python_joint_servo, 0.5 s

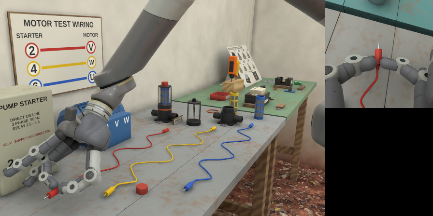R joints -45 54 -20 91 -78 -62 147, 549 495 51, -8 68 -73, 95 26 14, 5, tips 0 -16 158, 30 103 174, 0 12 161, -30 94 176. Torso joints 772. Base. Camera 21 794 372, 62 -75 -25, -77 -64 1
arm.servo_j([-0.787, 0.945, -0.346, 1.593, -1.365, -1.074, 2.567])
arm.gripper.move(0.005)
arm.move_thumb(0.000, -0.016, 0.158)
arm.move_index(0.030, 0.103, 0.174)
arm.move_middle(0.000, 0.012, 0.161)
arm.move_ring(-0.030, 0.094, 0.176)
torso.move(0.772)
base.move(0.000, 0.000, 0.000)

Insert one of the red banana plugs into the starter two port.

arm.servo_j([-0.877, 0.857, -0.358, 1.763, -1.138, -0.809, 2.541])
arm.gripper.move(0.000)
arm.move_thumb(0.000, 0.008, 0.140)
arm.move_index(0.030, 0.107, 0.171)
arm.move_middle(0.000, -0.025, 0.129)
torso.move(0.773)
